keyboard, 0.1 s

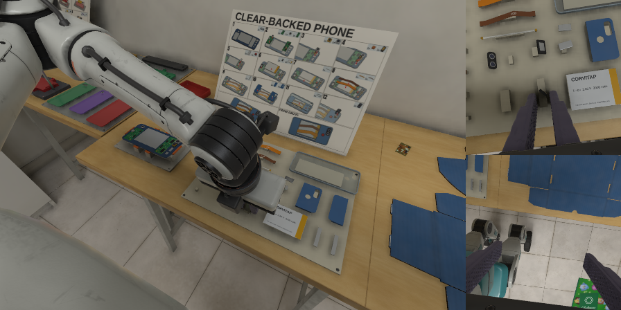R 367 87 -39, 0 100 0, 88 0 -47, 128. L 33 410 254, 15 94 30, 89 0 -46, 20. Base. Head 28 46. Camera 1286, 0 72 70, 100 0 0

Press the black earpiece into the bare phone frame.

L> r2 s1
